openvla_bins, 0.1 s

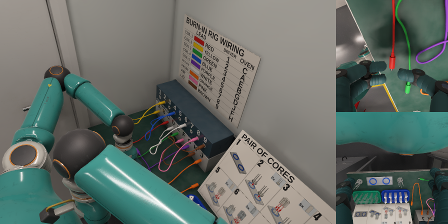R -138 238 503, -5 76 65, -52 -57 63, 126, tips 0 -75 146, 12 74 147, -12 74 147. L -162 241 936, -6 83 55, 98 -6 20, 17, tips 0 17 129, 12 -16 131, -12 -16 130. Base. Camera 840, 6 -76 -64

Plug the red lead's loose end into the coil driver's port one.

128 128 128 128 128 128 255 128 128 128 128 128 128 128 128 128 127 134 132 128 128 128 33 128 128 128 128 128 128 128 128 128 128 128 128
